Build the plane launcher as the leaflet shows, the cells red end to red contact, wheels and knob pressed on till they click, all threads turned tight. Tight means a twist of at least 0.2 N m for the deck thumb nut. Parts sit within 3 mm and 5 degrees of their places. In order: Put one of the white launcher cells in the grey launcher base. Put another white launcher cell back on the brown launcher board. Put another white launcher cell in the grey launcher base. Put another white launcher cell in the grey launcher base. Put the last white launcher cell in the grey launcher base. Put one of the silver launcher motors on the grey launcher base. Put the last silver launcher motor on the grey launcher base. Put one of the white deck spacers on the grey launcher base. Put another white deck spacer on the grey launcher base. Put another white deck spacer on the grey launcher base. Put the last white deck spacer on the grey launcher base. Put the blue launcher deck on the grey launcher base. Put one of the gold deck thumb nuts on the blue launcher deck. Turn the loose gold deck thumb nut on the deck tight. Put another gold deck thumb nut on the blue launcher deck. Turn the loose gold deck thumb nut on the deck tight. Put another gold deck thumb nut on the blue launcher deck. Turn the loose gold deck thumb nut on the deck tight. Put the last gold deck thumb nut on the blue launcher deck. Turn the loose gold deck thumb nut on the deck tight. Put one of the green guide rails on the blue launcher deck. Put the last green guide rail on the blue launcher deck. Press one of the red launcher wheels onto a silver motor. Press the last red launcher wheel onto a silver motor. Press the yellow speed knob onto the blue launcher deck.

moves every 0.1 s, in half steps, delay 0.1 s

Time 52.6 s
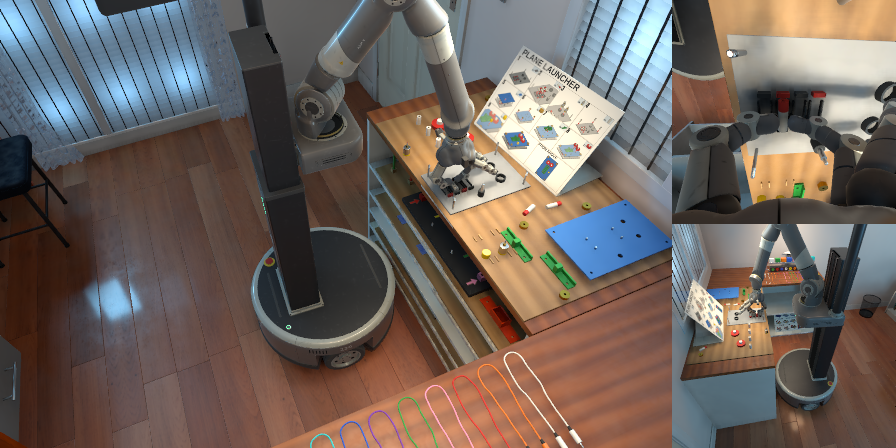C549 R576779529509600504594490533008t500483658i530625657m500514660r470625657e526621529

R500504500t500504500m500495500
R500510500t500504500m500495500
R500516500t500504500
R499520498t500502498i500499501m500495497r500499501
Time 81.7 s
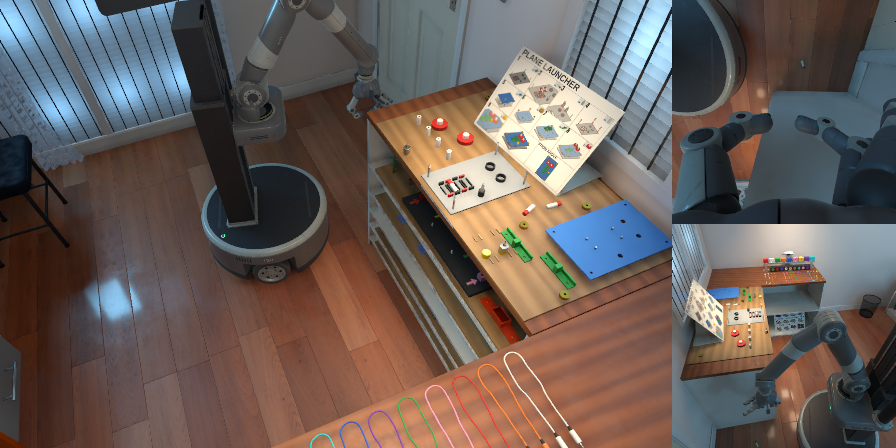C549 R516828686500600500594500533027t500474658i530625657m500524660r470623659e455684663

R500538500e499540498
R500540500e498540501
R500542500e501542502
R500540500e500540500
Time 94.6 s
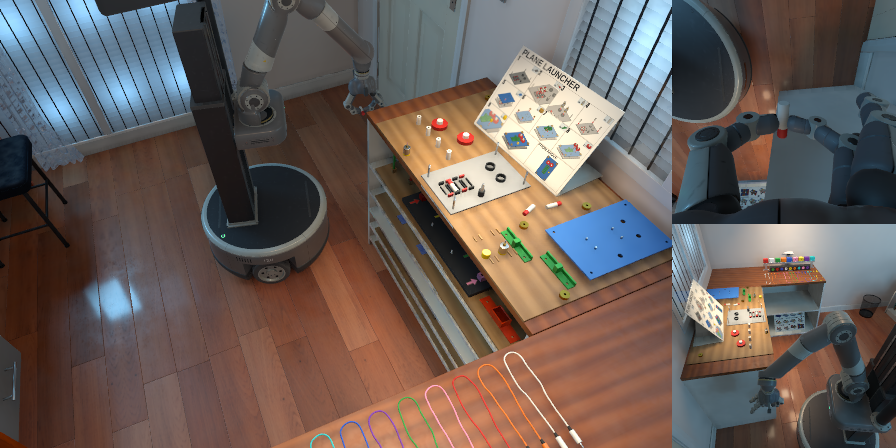C549 R512822685499600500597501522008t500482657i530601673m500514660r470610669e447682663

R500462500e500460500
R500464500e503462500
R500460500e499460498
R502458499e497460500
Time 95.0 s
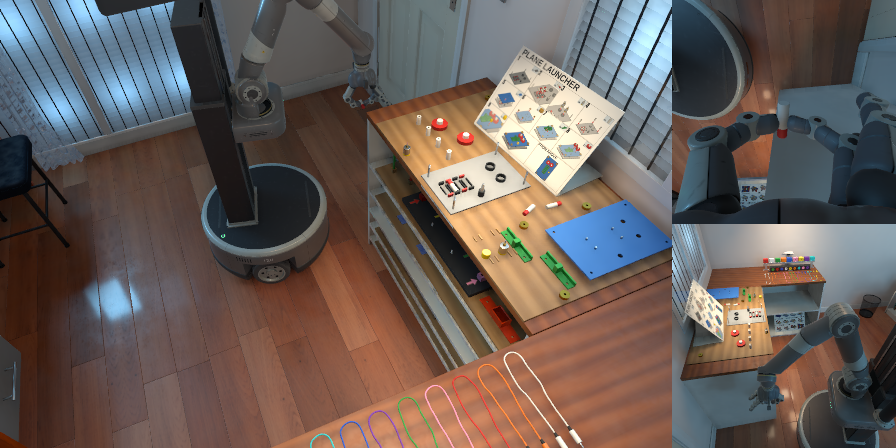C549 R512814686499600500597501522008t500482657i530601673m500514660r470610669e447674663

R500462500e500462500
R500464500e503462500
R499460498e500460500
R500458500t500503499i500499501m500495497e498460501
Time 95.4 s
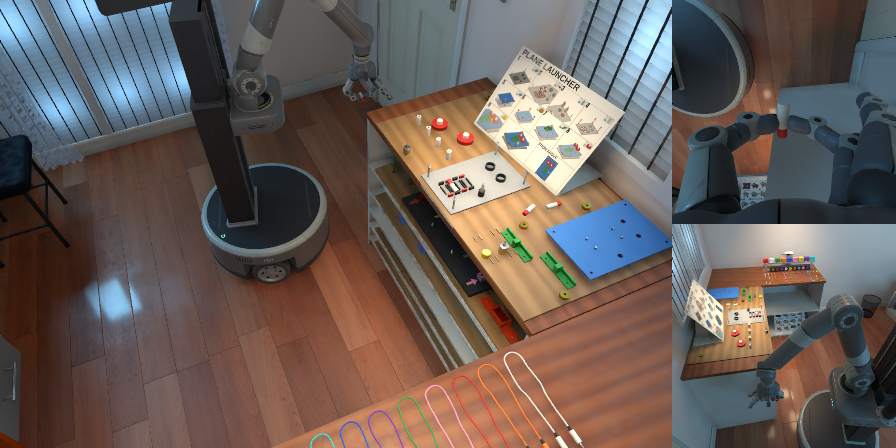C549 R512805685499600500597501522008t500482657i530601673m500514660r470610669e447665663

R500460500e500460500
R500460500e500460500
R500460500e500460500
R500462500i500501499e500460500
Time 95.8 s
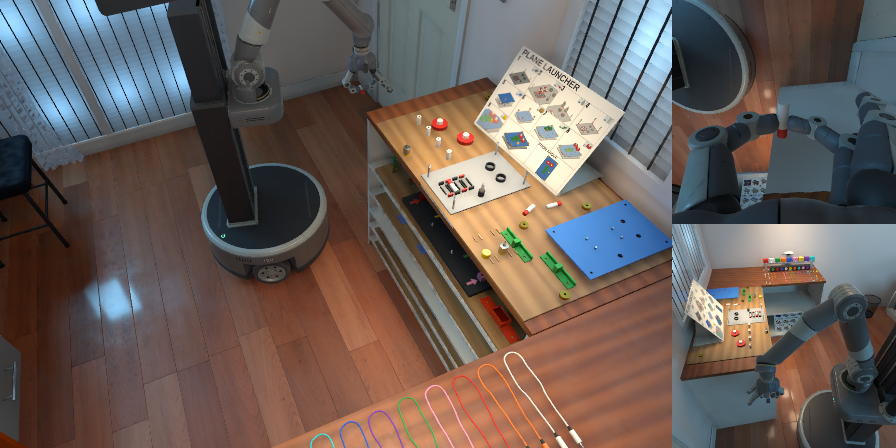C549 R512795685499600500597501522008t500482658i530601674m500513659r470610669e447656663

R500460500e500460500
R500462500e500460500
R500460500t500503499i500499500e500460500
R500460500e500460500
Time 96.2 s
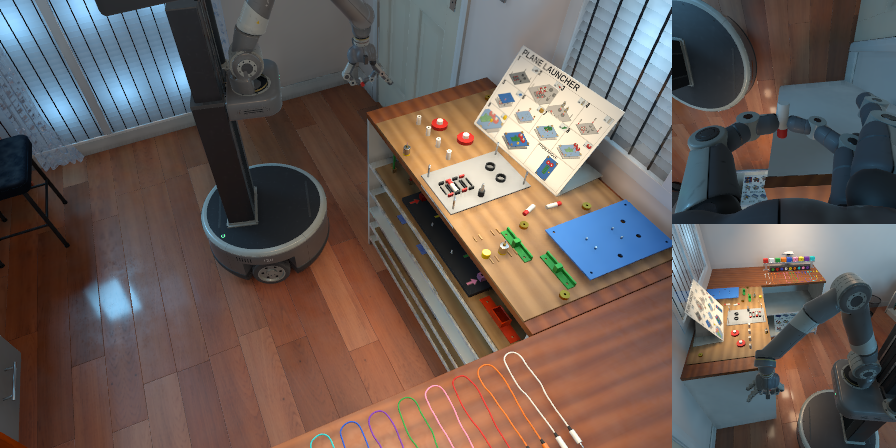C549 R512787685499600500597500522008t500482658i530601673m500513659r470610669e447647663

R500460500e500460500
R500462500e500460500
R500460500e500460500
R500458500e499460498
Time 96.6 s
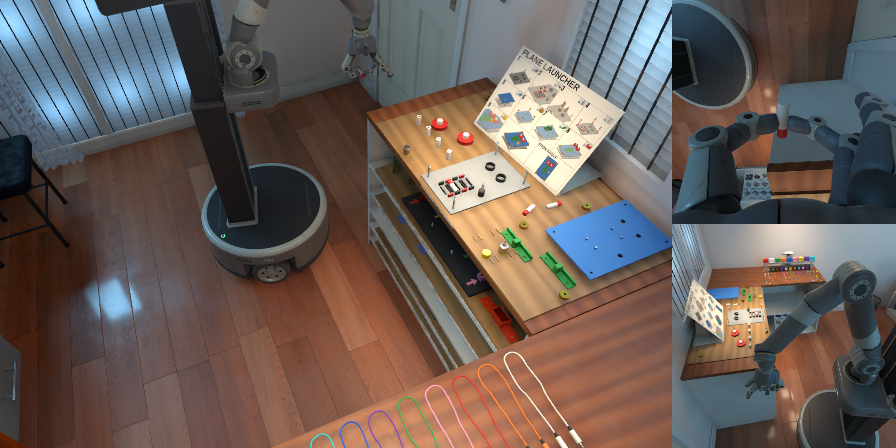C549 R512778685499600500597500522008t500482658i530600674m500513659r470610669e447638663

R500460500e499460498
R499464498e501462502
R500462500e500460500
R500460500e500460500
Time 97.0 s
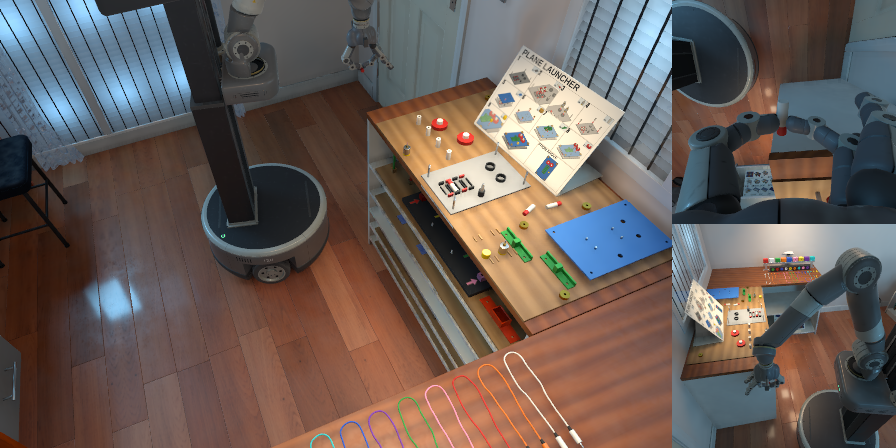C549 R512769685499600500597501522007t500482658i530600674m500512659r470610669e447629663

R500462500m500496499e500460500
R500466500e503462500
R500472500e507464502
R500478500e506472500
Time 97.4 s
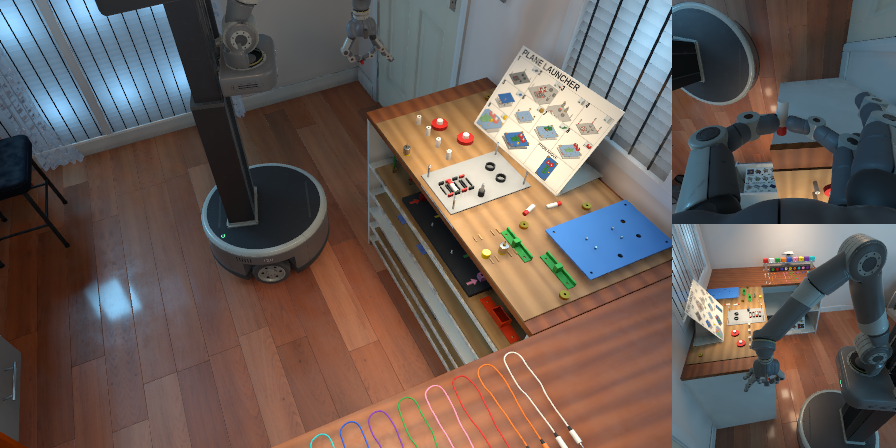C549 R512761685499600500597500522007t500482658i530600674m500512659r470610669e447621663

R500484500e502482499
R499490498e497490500
Re497496500
hold
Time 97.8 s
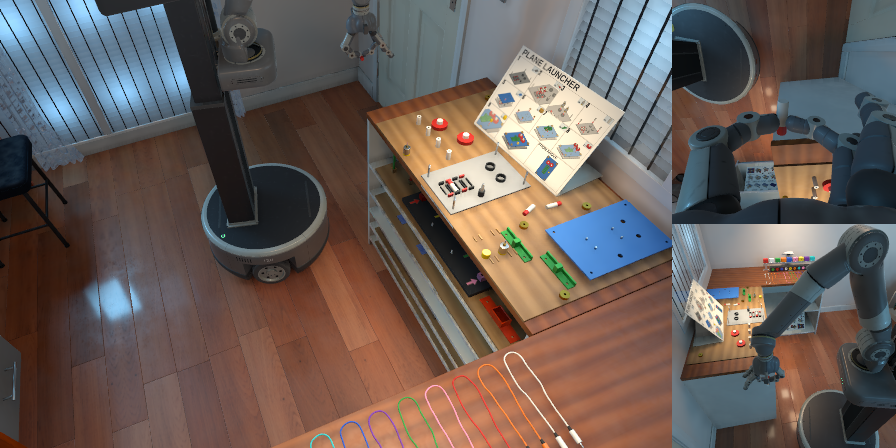C549 R512757685499600500597501522006t500482658i530600674m500512659r470610669e448616663

hold
R510502481499492498500
R519508458500484497500
R529516433502476499500
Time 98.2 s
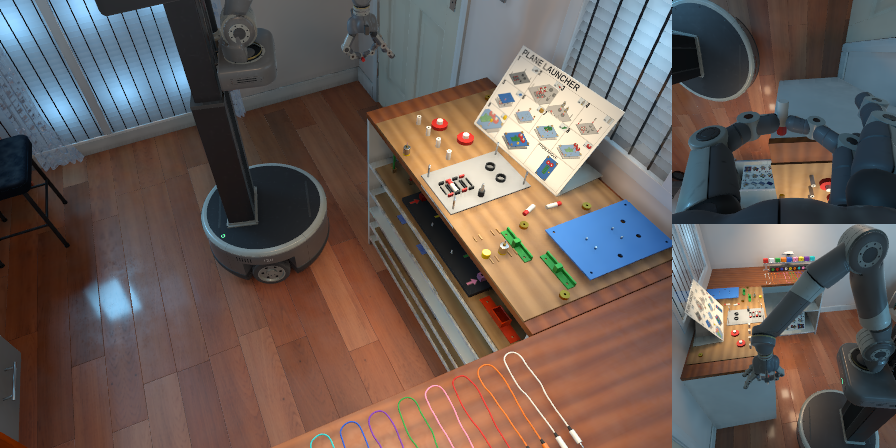C549 R513758683500600500596500527006t500482658i530600674m500512659r470610669e448616663

R537520413500468497500
R542522401502464496500
R543522397502462496500
R543524397502460496500
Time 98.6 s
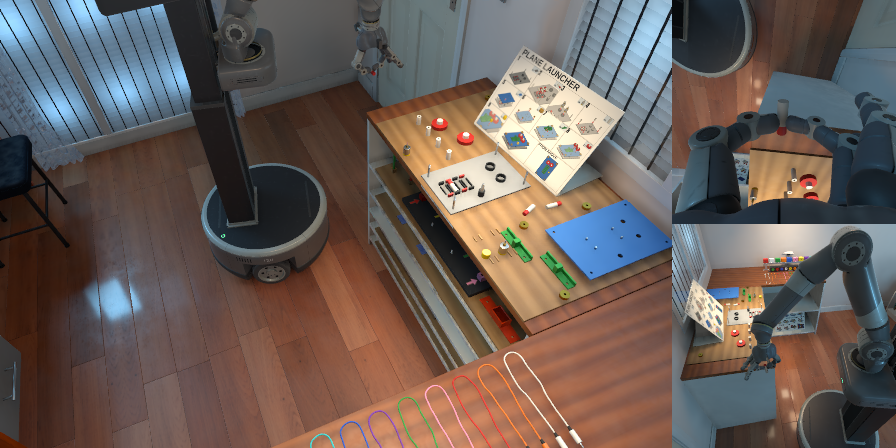C549 R522763663502600501587498550006t500482658i530600674m500512659r470610669e454619654

R545524396503460495500
R545524396503460495500
R544524394502460496500
R542524398502462496500
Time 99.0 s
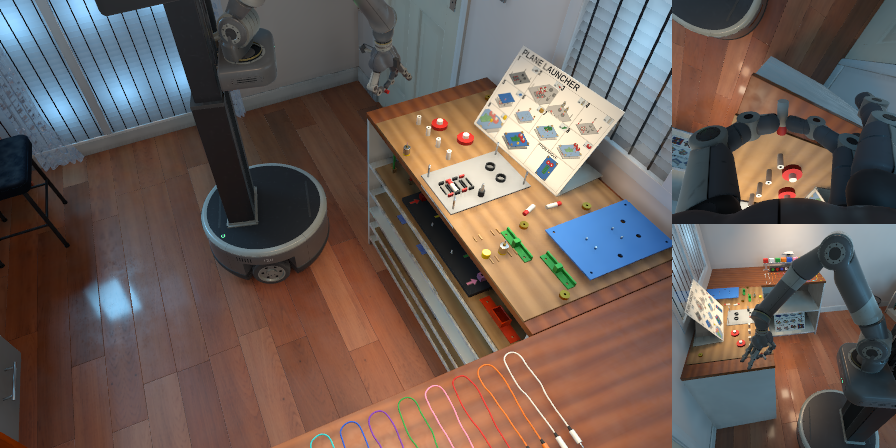C549 R532768640504600505567494574006t500482658i530600674m500512659r470610669e462625639

R540526405503464497500
R536528416503468497500
R533532427502472496500
R526538444500478497500
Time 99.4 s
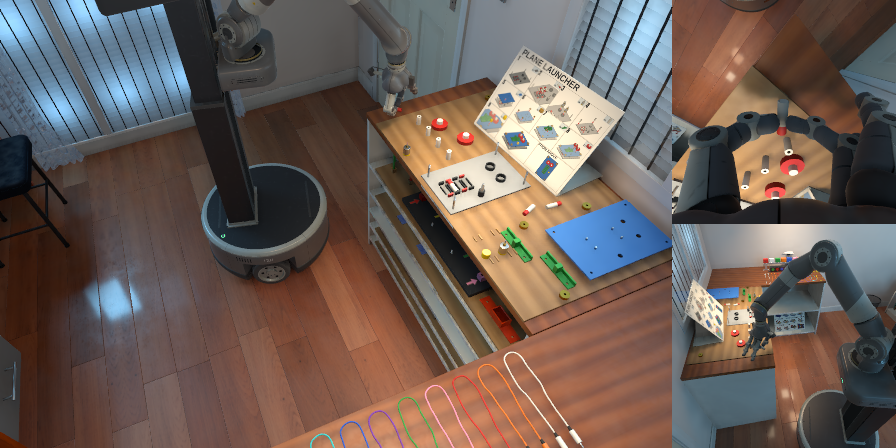C549 R541774619504600508545491589006t500482658i530600674m500512659r470610669e467635623

R520542459502484499500
R513538476500490500500
R507528489499496498500
R502518499
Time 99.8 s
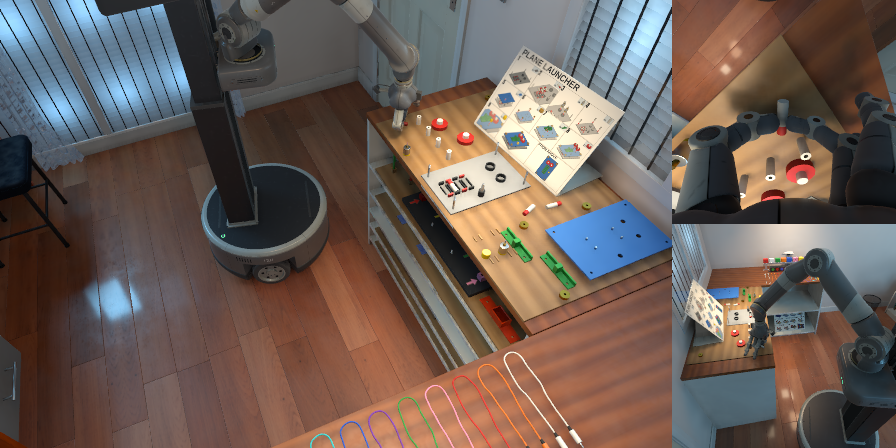C549 R544783611503599510534490593006t500482658i530600674m500512659r470610669e472644615

R500510500499500498500
R500506500
hold
R498500501
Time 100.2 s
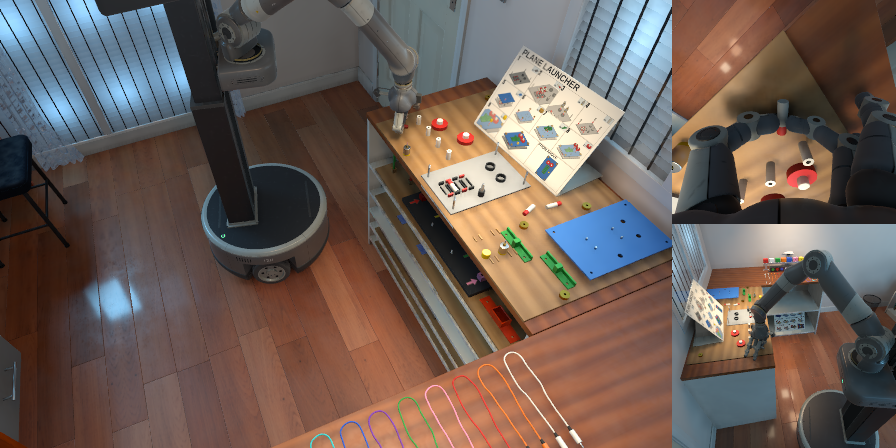C549 R545785611504600509534490593006t500482658i530600674m500512659r470610669e473646614

Rt500504498m500496498
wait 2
Rt500502499m500498499
Rt500499500m500499500
Rt500498500m500502500
Rt500497500m500503500
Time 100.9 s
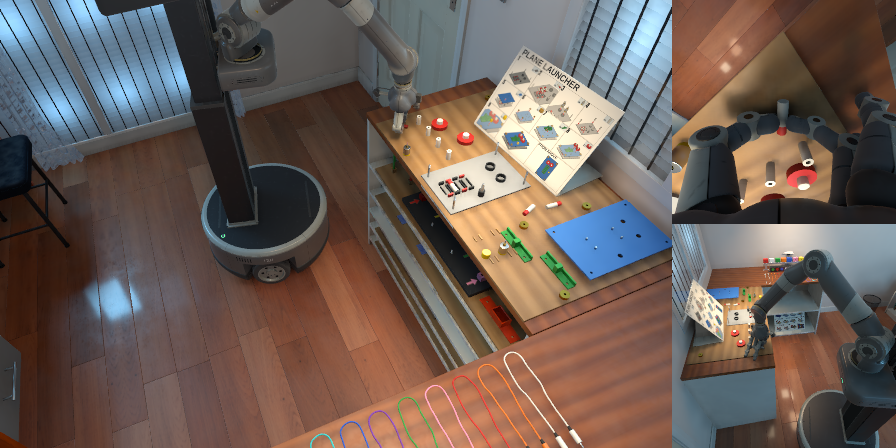C549 R544785611504600509534490593007t500482658i530600674m500512659r470610669e473646614

Rt500495500m500505500
Rt500492500i500507496m500509500r500504497
Ri500515491m500509500r500507495
Rt500496500i500516490r500506495
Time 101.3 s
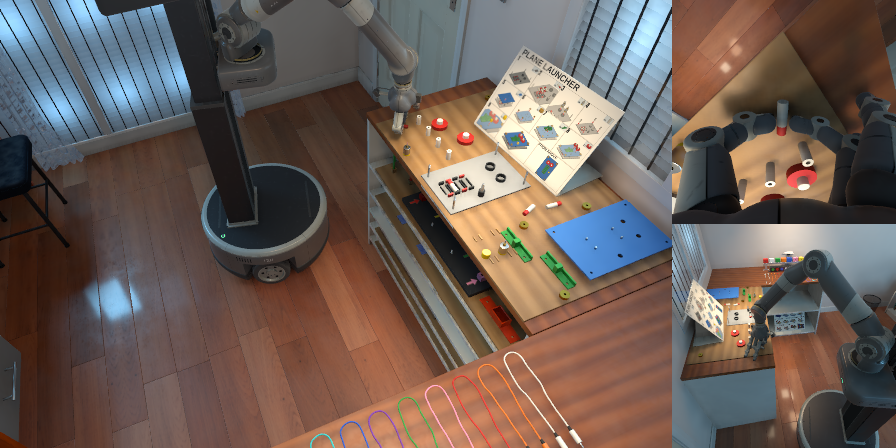C549 R544785611504600509534490593018t500477658i530603672m500518659r470611668e473646614

Ri500514490r500505496
Ri500511491r500505496
Ri500509493r500507495
Ri500505496r500506495
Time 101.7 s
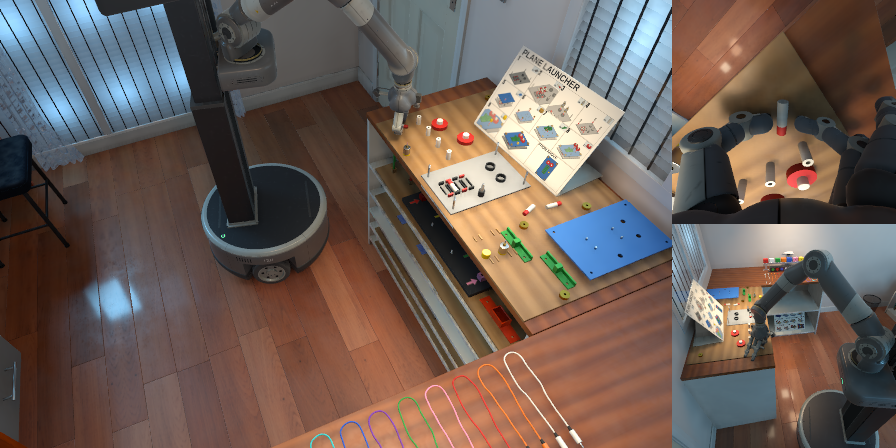C549 R544785611504600509534490593026t500474658i530620661m500523660r470614666e473646614

R500492500i500503498r500505496
R500476500i500501499r500507494
R500456500498500501500
R500438500494500502500r500504496
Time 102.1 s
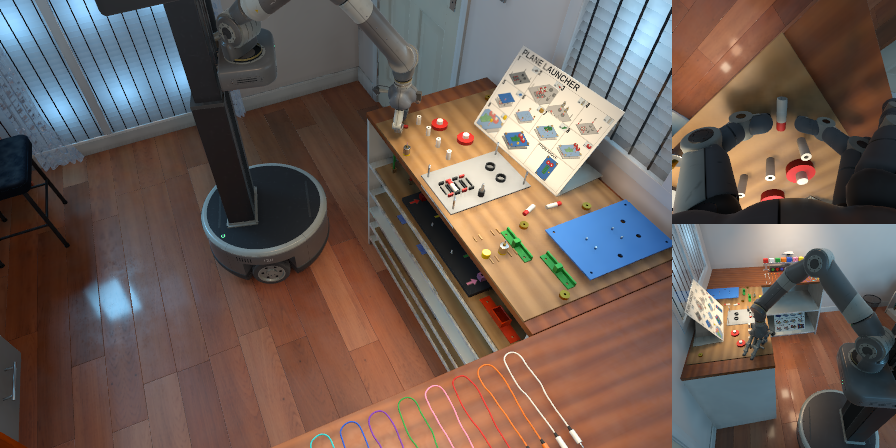C549 R544782611504600509534490593026t500474658i530624657m500524660r470622660e472644615

R501430502490500503500
R500428503490500503500
R498438501493500504500r500504496
R500456500495500504500r500503497
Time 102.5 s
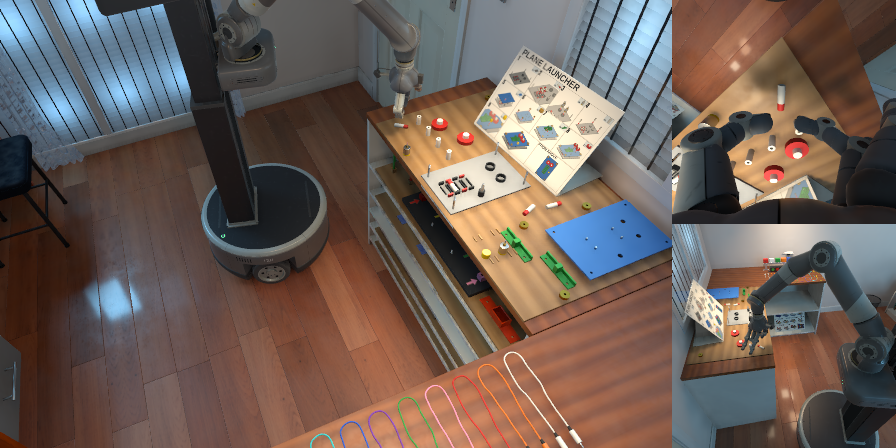C549 R544766612502600502534497594026t500474658i530624657m500524660r470621661e468636621

R502474499497500503500
R501486502
R500492500498500501500r500503497
R500496500
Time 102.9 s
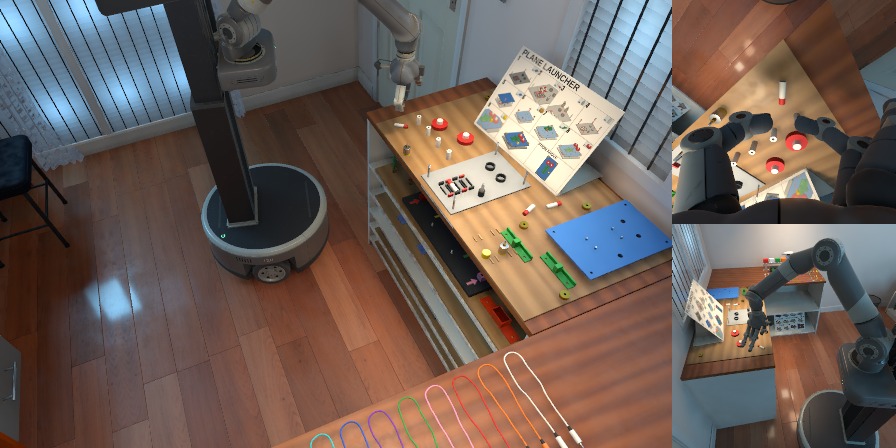C549 R544761611501600500534499594026t500474658i530624657m500524660r470620661e466633624

Rr500503497
Rr500503497
Rr500503497
Rr500506494 B500500499
B499500493
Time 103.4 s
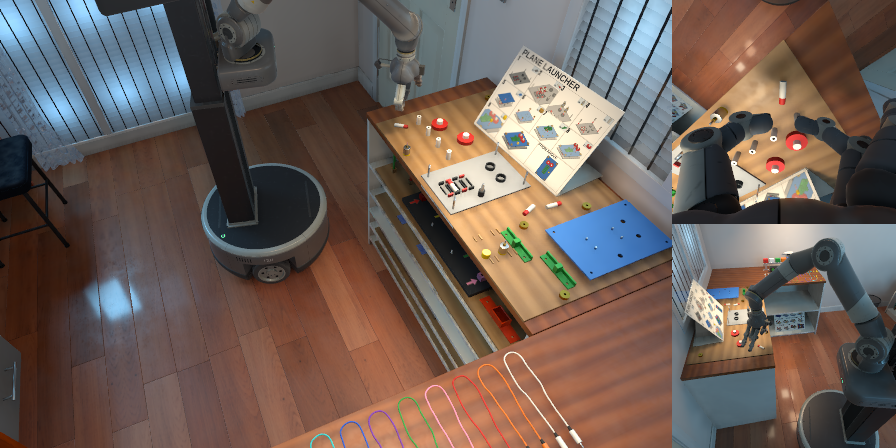C549 R544761611500600500534500594026t500474658i530624657m500524660r470617663e466633625

B498500485
B497500476
R500500497 B496500469
B495500462
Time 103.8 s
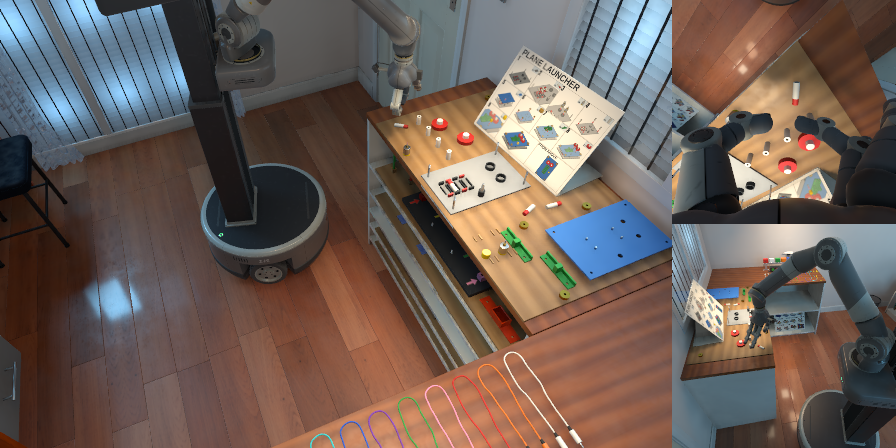C549 R541761603500600500539500592026t500474658i530624657m500524660r470619662e464633622

R499500498 B494500455
B494500449
B493500443
R499500498 B492500438
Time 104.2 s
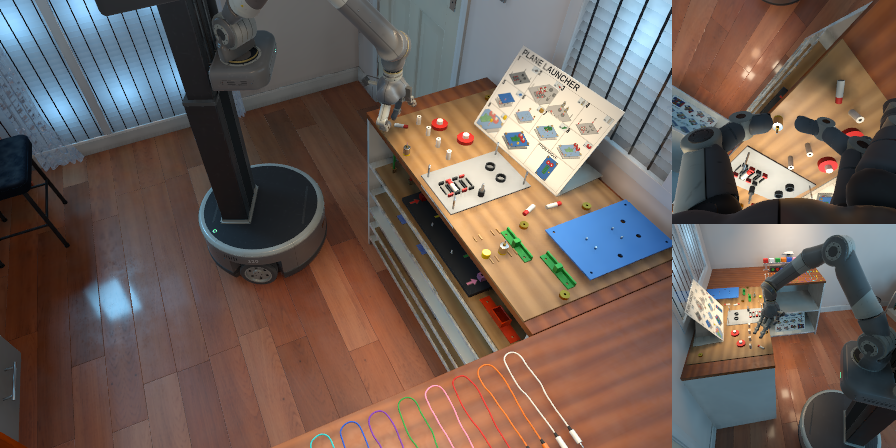C549 R530761582500600500552500585026t500474658i530624657m500524660r470619662e457633612

B491501433
B491501428
B490501425
B490501423
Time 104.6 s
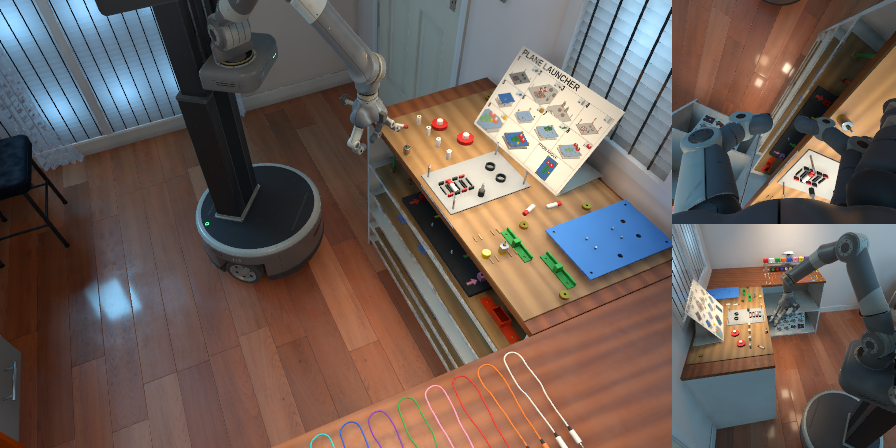C549 R507761554500600500569500572026t500474658i530624657m500524660r470619662e443633599

B490501421
B490501419
B489501418
B489501419
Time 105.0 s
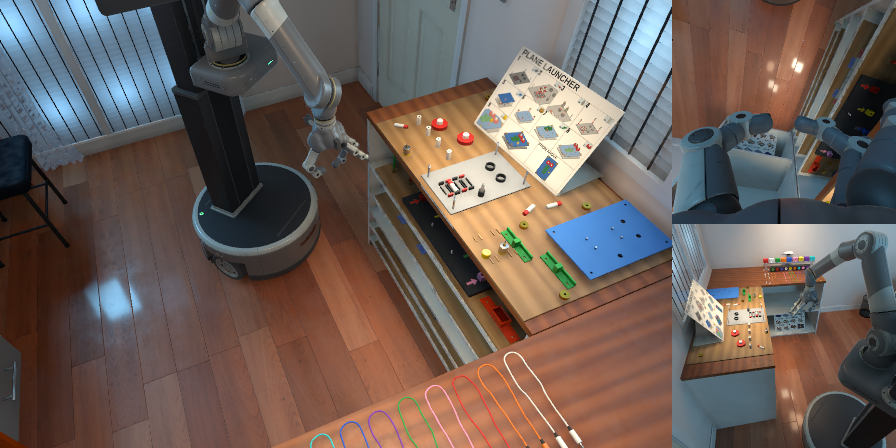C549 R475761528500600500585500553026t500474658i530624657m500524660r470619662e424633588

B490501421
B490501423
R500500500 B490501425
B491501428
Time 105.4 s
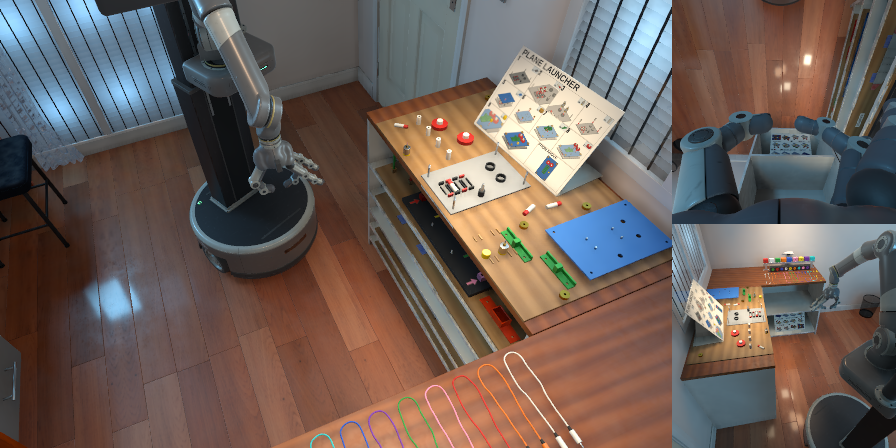C549 R437761512500600500595500531026t500474658i530624657m500524660r470619662e402633583

B492501432
B492501437
B492501442
R501498502 B493501448
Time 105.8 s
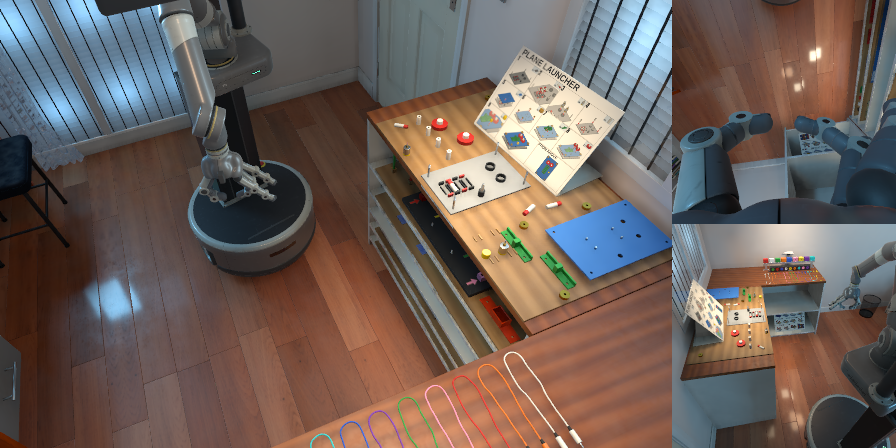C549 R403761506500600500599500510026t500474658i530624657m500524660r470619662e383633582

B494501455
B495501461
R503500500 B496501468
B497500475
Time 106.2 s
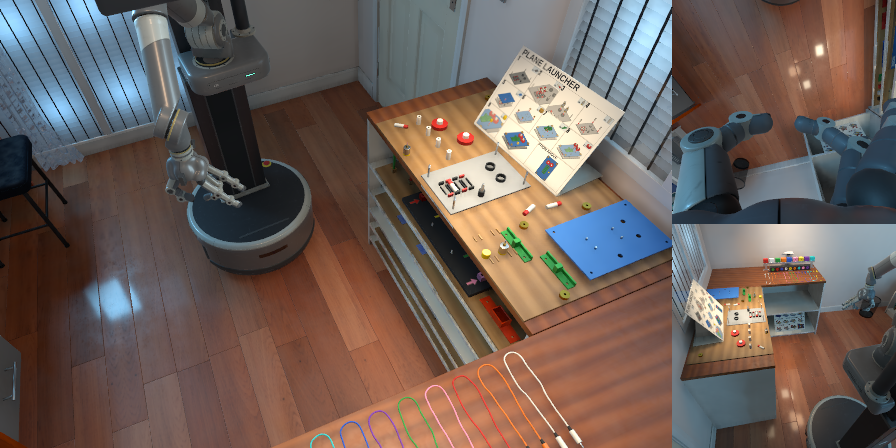C549 R381761506500600500600500497026t500474658i530624657m500524660r470619662e370633584

B498500483
R503500500 B499500491
B502500497
B507500497
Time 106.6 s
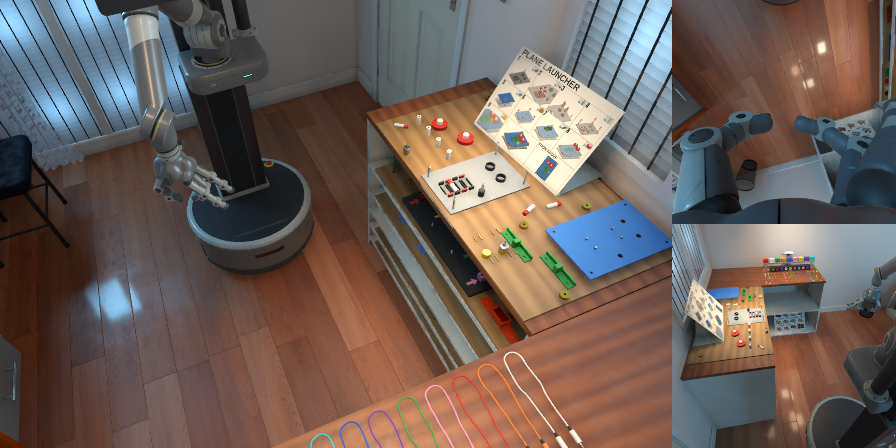C549 R374761506500600500600500492026t500474658i530624657m500524660r470619662e365633585

B515500494
B523500490
B530500487
B537500484
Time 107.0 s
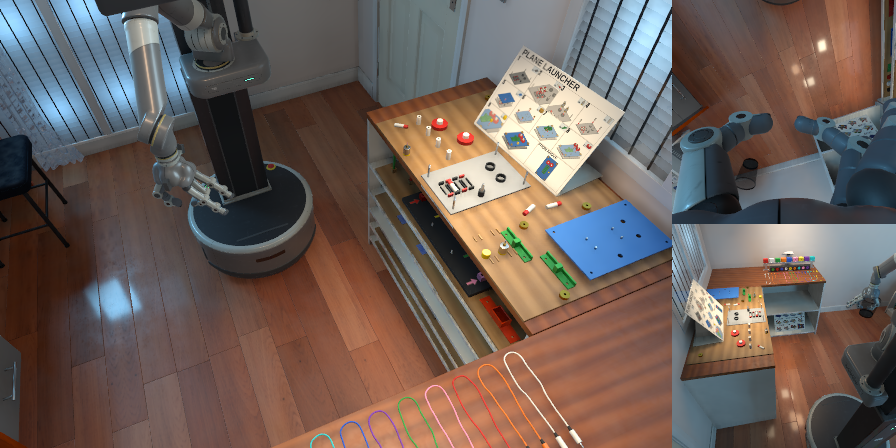C549 R374761499500600500600500491026t500474658i530624657m500524660r470619662e367633580

B545499481
B551499479
R499502498 B556499479
B560499478
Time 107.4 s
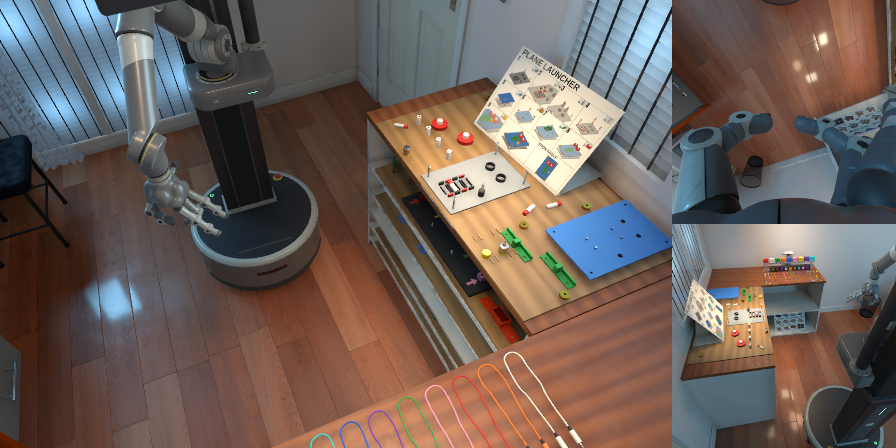C549 R372761480500600500599500485026t500474658i530624657m500524660r470619662e369633562

B563499475
R499500498 B566498474
B568498474
B569498475
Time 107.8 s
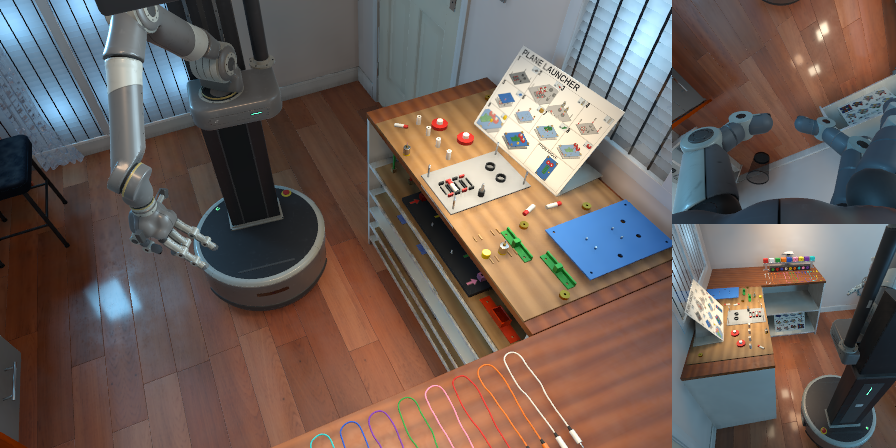C549 R368761453500600500597500478026t500474658i530624657m500524660r470619662e371633536

B569498475
B568498475
B566498476
B563499478
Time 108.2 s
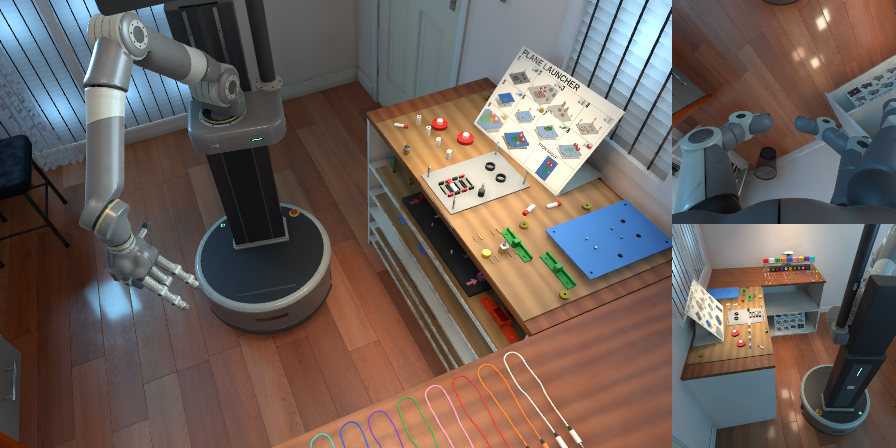C549 R362761425500600500595500470026t500474658i530624657m500524660r470619662e372633508

B559499480
B554499479
B548499481
B542499485
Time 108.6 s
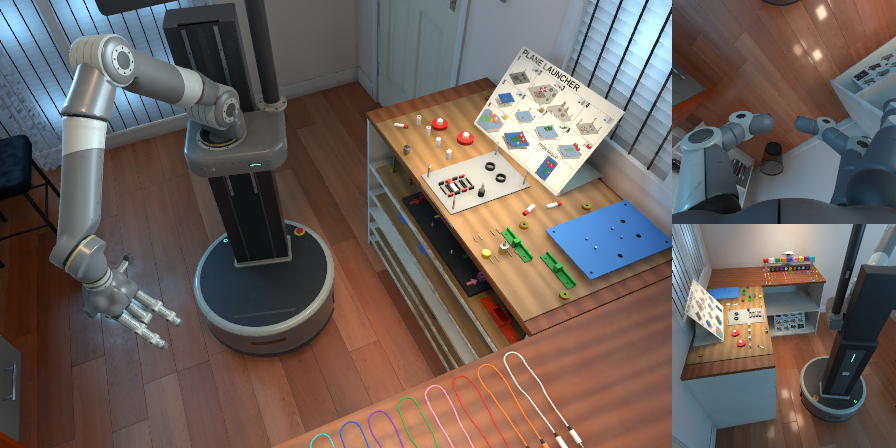C549 R355761402500600500593500464026t500474658i530624657m500524660r470619662e370633483

R501498502 B536499487
B529499490
B521500494
B512500497
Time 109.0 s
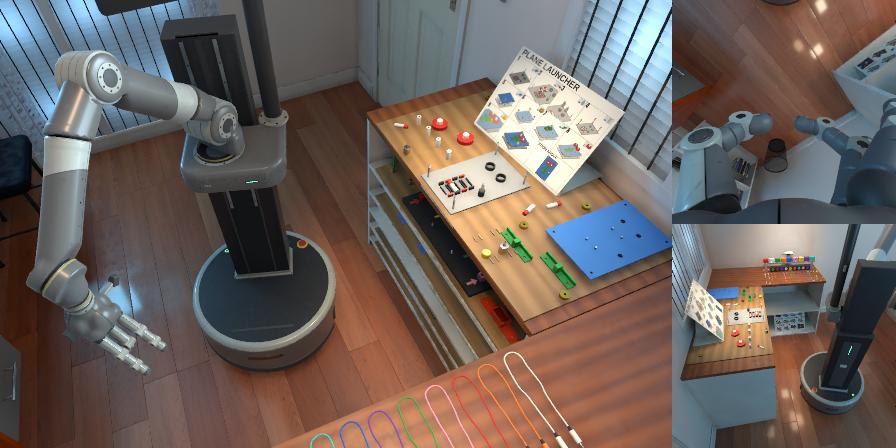C549 R350761389500600500592500460026t500474658i530624657m500524660r470619662e368633468

B505500498
B503500502
B505500510
B509500518
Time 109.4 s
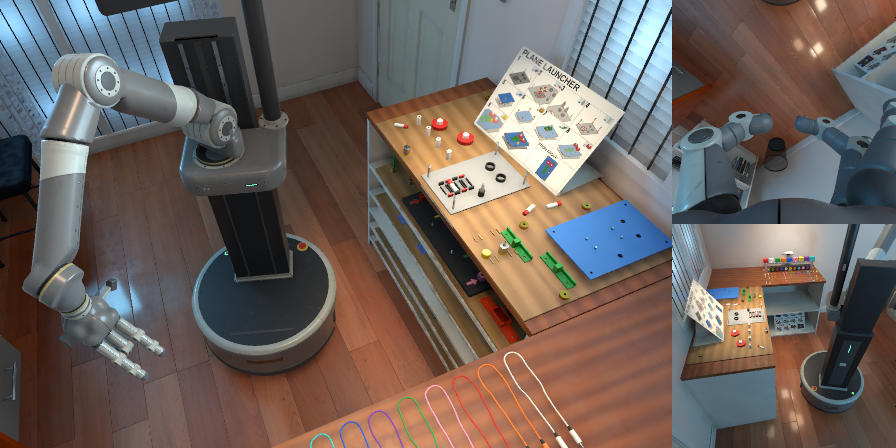C549 R350761387500600500592500460026t500474658i530624657m500524660r470619662e368633465

B513500525
R502500499 B517500531
B520500537
R504502499 B523501544
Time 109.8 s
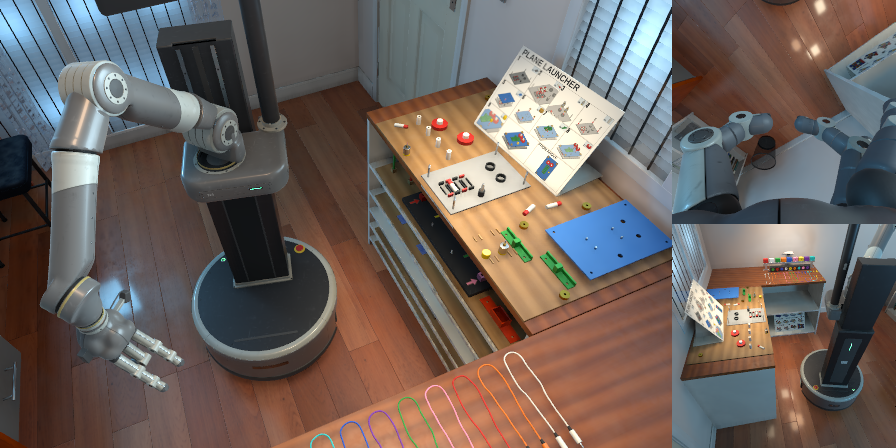C549 R364761377500600500595500468026t500474658i530624657m500524660r470619662e374633457

B527501550
B530501554
B532502559
B535502565
